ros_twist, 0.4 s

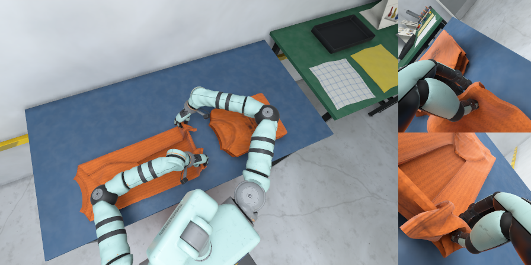R 549 -240 884, -2 -7 -100, 19 98 -8, 3, tips 14 33 103, 20 47 104, 4 50 105. L 335 -197 885, -1 -8 -100, 19 98 -8, 4, tips 15 -33 103, 22 -48 105, 4 -52 105. Base. Camera 159 2 1821, 30 -28 -91, -57 -82 6

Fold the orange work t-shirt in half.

right_twist: {linear: {x: 0.017, y: 0.091, z: 0.103}, angular: {x: -0.08, y: 0.01, z: 0.00}}
right_gripper: {position: 0.000}
right_thumb: {thumb_x: 0.000, thumb_y: 0.002, thumb_z: 0.000}
right_index: {index_x: 0.000, index_y: 0.000, index_z: 0.000}
right_middle: {middle_x: 0.000, middle_y: -0.003, middle_z: 0.000}
left_twist: {linear: {x: 0.015, y: 0.087, z: 0.104}, angular: {x: -0.10, y: 0.03, z: 0.01}}
left_gripper: {position: 0.000}
left_thumb: {thumb_x: 0.000, thumb_y: 0.000, thumb_z: 0.000}
left_index: {index_x: -0.001, index_y: 0.003, index_z: 0.000}
left_middle: {middle_x: 0.000, middle_y: 0.002, middle_z: -0.001}
cmd_vel: {linear: {x: 0.000, y: 0.000}, angular: {z: 0.000}}
